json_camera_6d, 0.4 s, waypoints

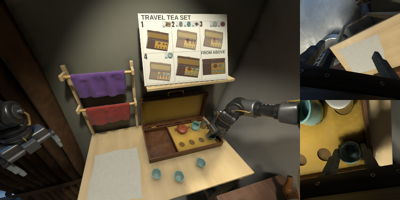R 412 238 748, -4 71 71, 97 -13 19, 47. L -406 215 422, 0 81 58, 45 -52 73, 110. Base. Head -14 35. Camera 681, 0 -81 -58
{"right": {"position": [0.412, 0.238, 0.748], "rotation": [-0.220, -0.697, 0.682, 0.974, -0.127, 0.185], "gripper": 0.047}, "left": {"position": [-0.406, 0.215, 0.422], "rotation": [-0.891, -0.265, 0.369, 0.454, -0.516, 0.727], "gripper": 0.110}, "base": [0.000, 0.000, 0.000], "head": [-0.249, 0.619]}

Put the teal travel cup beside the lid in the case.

{"right": {"position": [0.412, 0.238, 0.749], "rotation": [-0.220, -0.697, 0.682, 0.974, -0.127, 0.185], "gripper": 0.062}, "left": {"position": [-0.406, 0.214, 0.422], "rotation": [-0.891, -0.266, 0.368, 0.454, -0.514, 0.728], "gripper": 0.110}, "base": [0.000, 0.000, 0.000], "head": [-0.248, 0.618]}
